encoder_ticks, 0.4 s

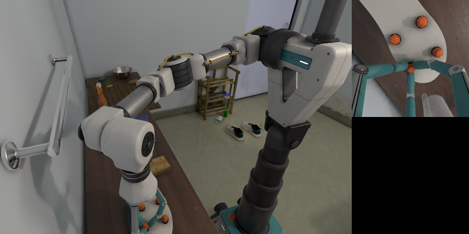R joints 82 -6 -82 49 -102 91 109, 582 177 176, 0 0 -100, -57 82 0, 10, tips 0 -11 199, 10 6 199, -10 6 199. Torso joints 435. Base. Camera 585 476 701, -24 -81 -54, -96 29 0
2976,1983,1114,2606,883,3079,3290,10,0,-11,199,10,6,199,-10,6,199,435,0,0,2048

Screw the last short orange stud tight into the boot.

2971,1983,1127,2607,871,3085,3718,0,0,-6,198,4,2,197,-3,2,197,435,0,0,2048
